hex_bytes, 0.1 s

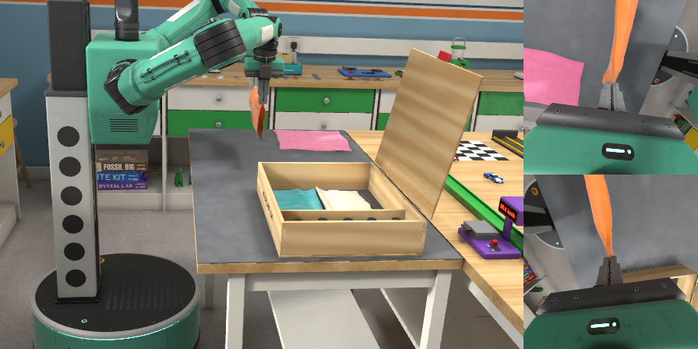R 21 401 1837, 0 100 10, 99 -1 13, 2. L -8 402 2057, 1 100 -9, -99 -1 -14, 2. Base. Camera 628, 2 33 94, 100 -5 0

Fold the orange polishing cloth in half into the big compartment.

7308287ED800800800FFF8CB7D081181780081EFFF800800800
